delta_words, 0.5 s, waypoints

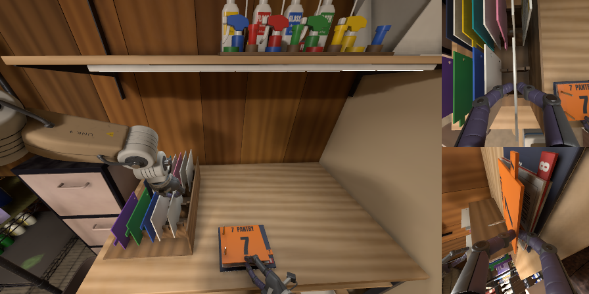R 96 637 232, -52 39 76, 3 90 -44, 0, tips 0 -6 145, 0 9 147. L -183 457 380, -2 93 37, 100 1 4, 4, tips 0 10 146, 0 -11 147. Base. Head -2 32. Camera 1503, 0 53 85, 100 0 0

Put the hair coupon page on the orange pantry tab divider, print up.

R up 1 tipaway 0 open 27t500485501i500513500 L right 0 tipaway 1 tipright 1 close 4t500483492i500525486 B500500500 E501500
